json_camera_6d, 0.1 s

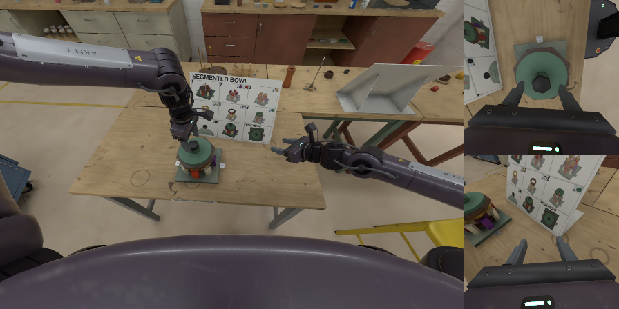R 194 -39 631, -51 -21 84, 78 -52 34, 60. L -154 -50 591, 1 54 84, -23 82 -53, 70. Base. Head 0 56. Camera 643, 0 -56 -83
{"right": {"position": [0.194, -0.039, 0.631], "rotation": [-0.360, -0.828, -0.430, 0.784, -0.518, 0.341], "gripper": 0.060}, "left": {"position": [-0.154, -0.050, 0.591], "rotation": [0.973, 0.192, -0.130, -0.232, 0.817, -0.529], "gripper": 0.070}, "base": [0.000, 0.000, 0.000], "head": [0.000, 0.977]}

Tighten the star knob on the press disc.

{"right": {"position": [0.194, -0.039, 0.631], "rotation": [-0.361, -0.828, -0.430, 0.785, -0.519, 0.340], "gripper": 0.060}, "left": {"position": [-0.155, -0.060, 0.569], "rotation": [0.983, 0.135, -0.125, -0.178, 0.865, -0.469], "gripper": 0.070}, "base": [0.000, 0.000, 0.000], "head": [-0.002, 0.977]}
